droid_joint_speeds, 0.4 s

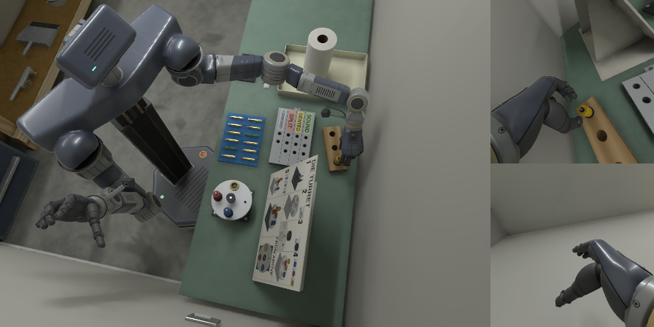R joints 8 29 12 141 1 -12 6, 350 -302 617, 82 -26 50, -52 -1 85, 96, tips 15 -12 123, 21 106 124, 4 106 125, -13 107 122, -28 104 102. L joints 44 78 -71 27 104 -75 -74, 630 413 107, 0 0 -100, -65 76 0, 39, tips 15 -20 124, 24 -74 126, 7 -74 125, -10 -40 66, -21 -39 59. Torso joints 634. Base. Camera 700 -117 1271, -26 21 -94, 75 66 -6

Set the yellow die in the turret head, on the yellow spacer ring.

[0.00, 0.00, 0.00, 0.00, 0.00, 0.00, 0.00, 0.00, 0.000, 0.000, 0.000, 0.000, 0.000, 0.000, 0.000, 0.000, 0.000, 0.000, 0.000, 0.000, 0.000, 0.000, 0.000, -0.02, -0.01, 0.01, -0.03, 0.00, 0.01, -0.02, 0.65, 0.000, -0.011, -0.003, -0.002, 0.010, -0.002, 0.000, 0.004, 0.000, 0.000, 0.000, 0.000, 0.000, 0.000, 0.000, 0.000, 0.000, 0.000, 0.000]
